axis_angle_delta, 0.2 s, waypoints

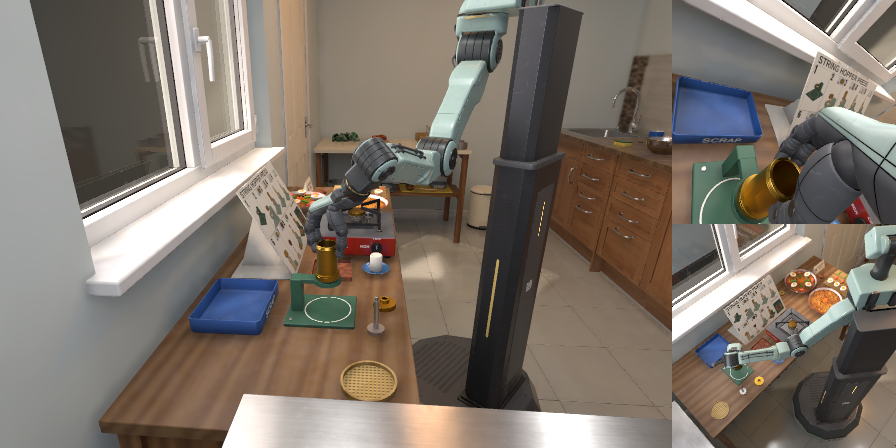R 84 648 177, 2 -1 -100, 100 -2 2, 42, tips 12 24 148, 31 86 149, 8 85 149, -13 52 67. Base. Camera -546 1249 561, 66 -66 -35, -71 -71 -1

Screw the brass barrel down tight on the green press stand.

position: 0.0 0.1 0.1; rotation: -0.08 0.59 0.80 0.7; gripper: 4.3; thumb: 0.2 0.0 0.0; index: 0.0 0.1 0.0; middle: 0.0 0.0 0.0; ring: 0.0 0.0 0.0
base: 0.0 0.0 0.0
